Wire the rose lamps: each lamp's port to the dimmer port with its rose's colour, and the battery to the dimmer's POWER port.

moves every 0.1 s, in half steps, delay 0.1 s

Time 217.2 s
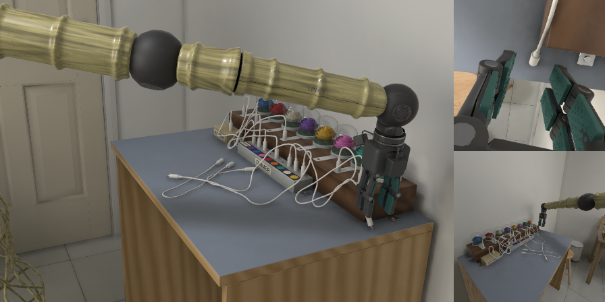C521 R583630518496599511595500531042e467552515

hold
hold
hold
hold
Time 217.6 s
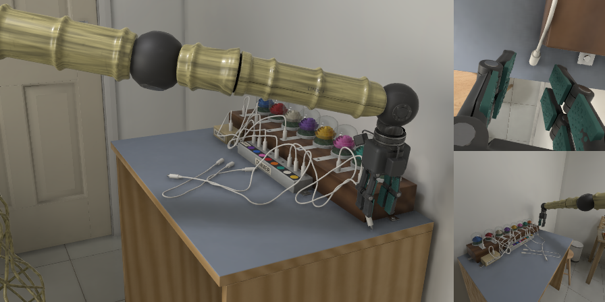C521 R584630518496599511595500531042e467553516

hold
Re501496492
Re499490476
R499498498 B501500500
hold
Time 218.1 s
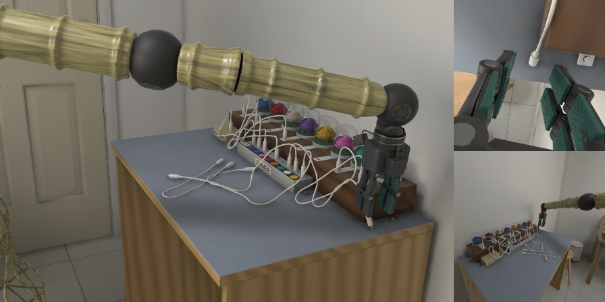C521 R584630518496599511595500531042e467552514

R498500501
hold
R497498500 B501500500
R497498500
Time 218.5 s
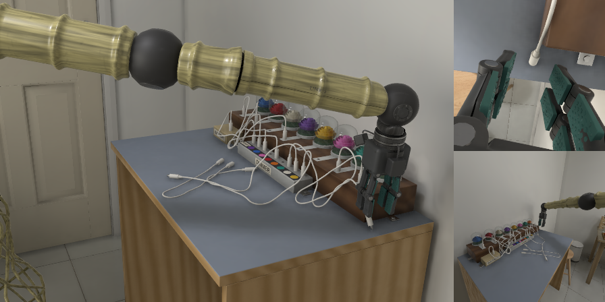C521 R584629518496599511595500531042e467551512

hold
R497500500
B501500500
hold
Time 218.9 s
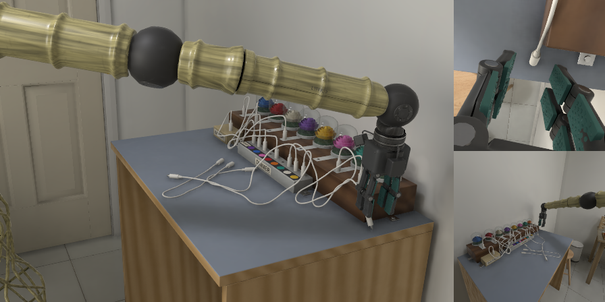C521 R583630518496599511595500531042e467550508

hold
hold
hold
hold
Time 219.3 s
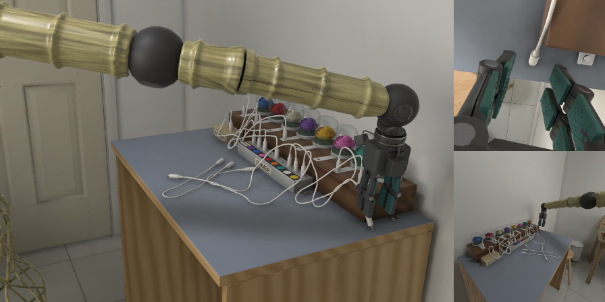C521 R584630518496599511595500531042e468549508

hold
R498508501496506498487
R497516502492514496500
R498520504493514498500
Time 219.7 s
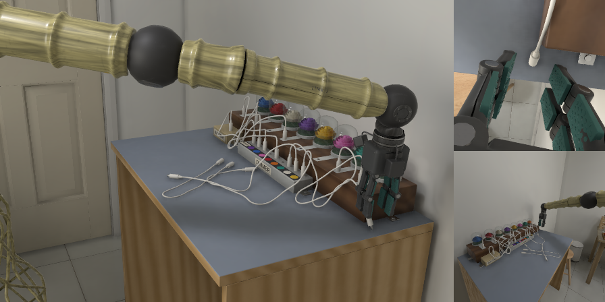C521 R584630518497599510596500529041e468549506

R499520506494508499500
R501524507496504498500
R500522503
R498516497
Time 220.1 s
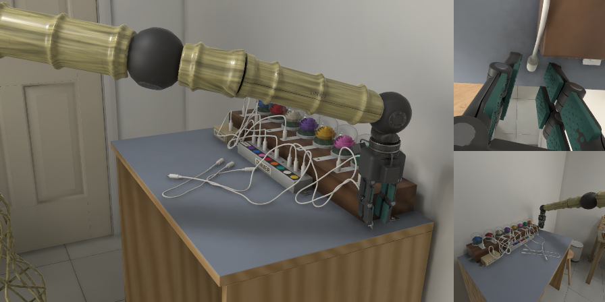C521 R584636519499600506598500522029e467550506

R499510498
hold
R500500503
R500498500500500500471
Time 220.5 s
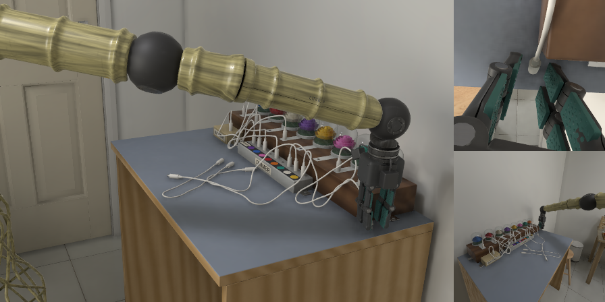C521 R583638519499600506598500522029e467552507

hold
hold
hold
hold
hold
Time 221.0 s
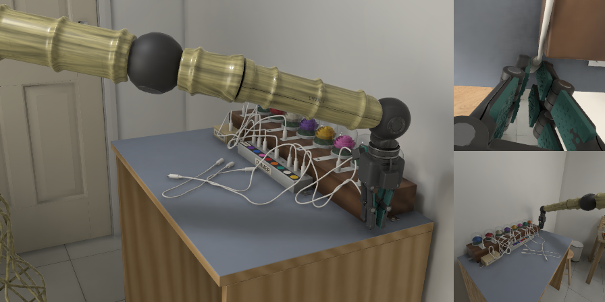C521 R583638519499600506598500522011e467552508

R498478501
R494454502500504500500
R483424501500512500500
R474406505501520502500e491412408
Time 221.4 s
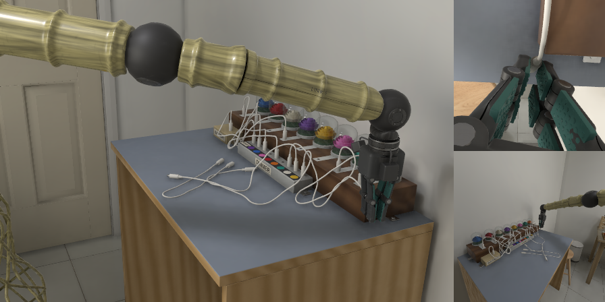C521 R583632519499600505598500520011e467547502

R457410516501528502500e484414408
R437428529501532502500e479420408
R426436538501536502500
R409448549501540502500
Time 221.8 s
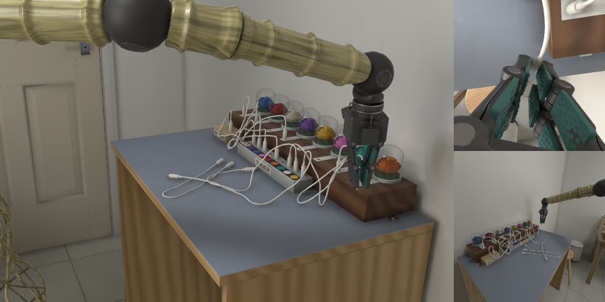C521 R572614524501600505600499499011e464527482

R404452562504542502500
R408462577507544502500e475444458
R416476591510544500500e483462475
R424490600510544497500e490470490
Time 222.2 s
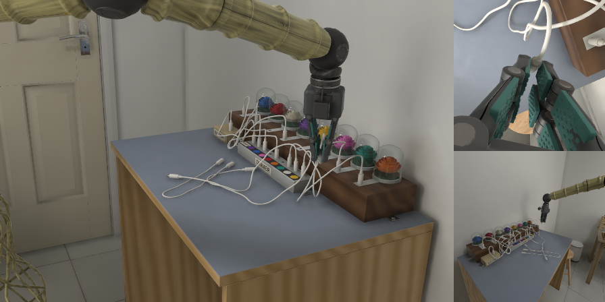C521 R552605538503600508594499467011e458512469

R427494605510544497500e495470504
R429496607512544496500e500466516
R430498608511544494500e504466528
R433504613509542493500e508470539
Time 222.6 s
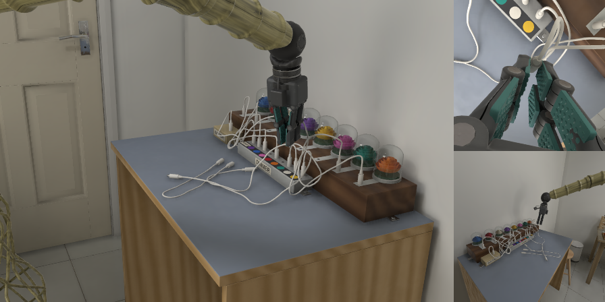C521 R537604561511599513578500438011e456505469

R439512614509542493500e514472557
R448520615508542491500e518472575
R461530612508540491500e521480592
R486554595507532489500e524506593
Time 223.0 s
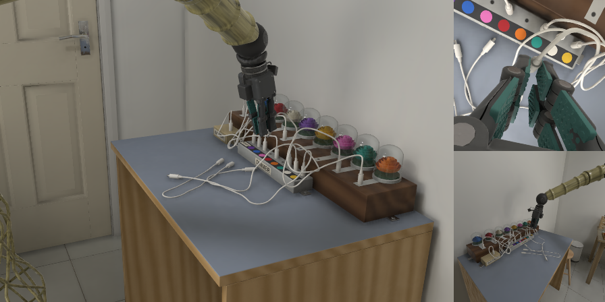C521 R525607586521597514555500416011e459498482

R514568570507520489500e524530576
R542566531507510489500e519542544
R554550501507504489500
R544532491505500491500
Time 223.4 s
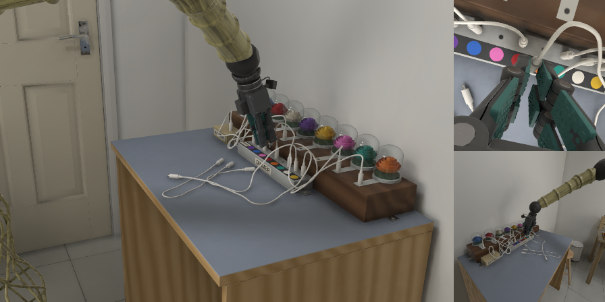C521 R529621598530594515543500410011e464503498

R527518492
R513506495500500497500
hold
hold
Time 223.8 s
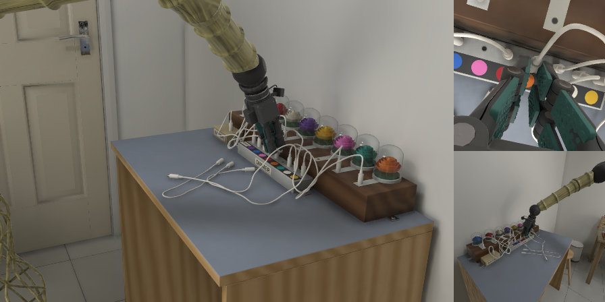C521 R534625597533593516543501410011e465507499

hold
hold
hold
R502514503
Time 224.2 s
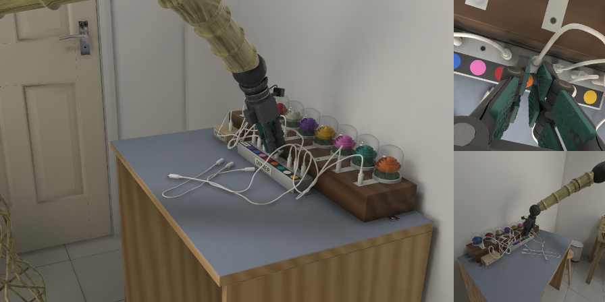C521 R534625596533593516543501410011e465507499

R508528504
R513526507
R517514509
R511512507e504520505
